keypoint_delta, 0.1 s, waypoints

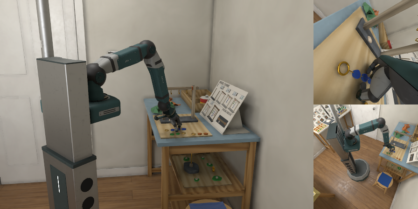R 145 641 1649, 39 91 -12, 30 0 95, 18, tips 17 24 106, 17 70 107, 6 43 74. Base. Camera 648, 0 27 96, 100 0 0

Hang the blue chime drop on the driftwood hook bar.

R500501500501500507497500494t501505500i500496501m500500501 B500500500
